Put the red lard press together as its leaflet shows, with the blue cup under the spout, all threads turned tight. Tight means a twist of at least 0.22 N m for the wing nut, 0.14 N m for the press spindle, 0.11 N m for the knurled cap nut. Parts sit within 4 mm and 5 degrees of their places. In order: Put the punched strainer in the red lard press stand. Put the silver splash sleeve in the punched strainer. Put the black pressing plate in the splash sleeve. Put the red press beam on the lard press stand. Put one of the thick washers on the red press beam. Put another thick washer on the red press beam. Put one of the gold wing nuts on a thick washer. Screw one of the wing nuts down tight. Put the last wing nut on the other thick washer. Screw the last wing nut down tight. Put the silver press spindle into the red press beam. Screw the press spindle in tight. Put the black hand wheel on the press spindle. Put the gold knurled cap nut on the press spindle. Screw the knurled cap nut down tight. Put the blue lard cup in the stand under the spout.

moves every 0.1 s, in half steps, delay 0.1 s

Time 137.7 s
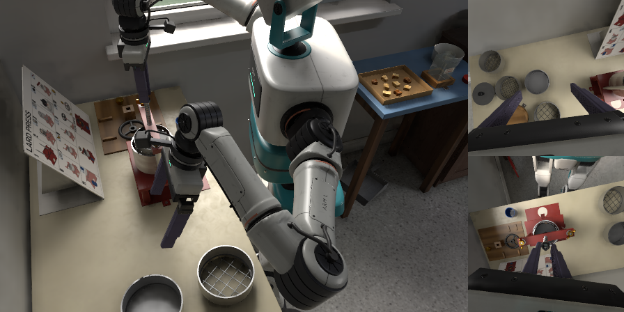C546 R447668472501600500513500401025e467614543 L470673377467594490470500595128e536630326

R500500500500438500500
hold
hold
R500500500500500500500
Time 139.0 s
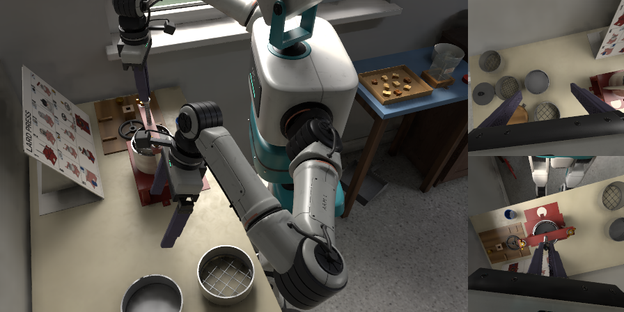C546 R447668472500600500488500401013e468612543 L470673377467594490470500595128e536630326

R500502498500606500500
R500502498500606500500e510480501
R498502498500606500500
R498502498500606500500
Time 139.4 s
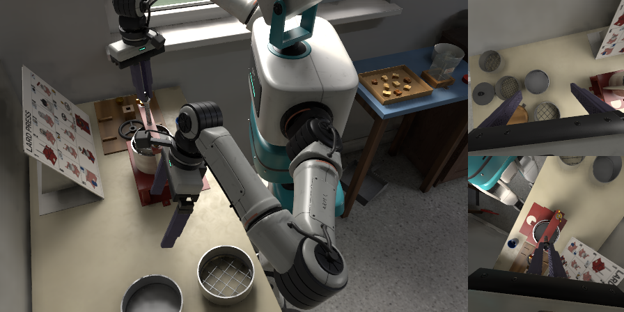C546 R447668472500600500420500440013e470608543 L470673377467594490470500595128e536630326

R498502498498606500500e512476501
R498502498498606502500
R498502498500608502500
R498502498500608500500
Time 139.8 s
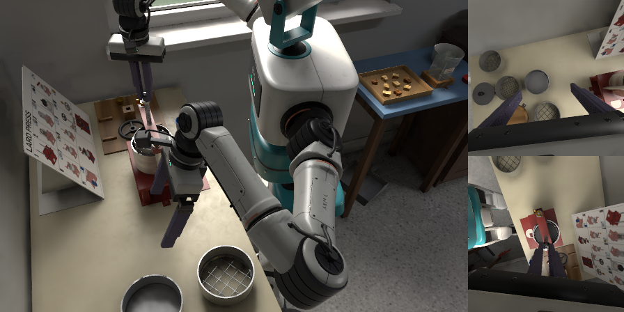C546 R447669472500600500401500516013e472604543 L470673377467594490470500595128e536630326

R498502498500606500500e516474495
R498502498500606500500
R498502500500606502500
R498502500500606502500
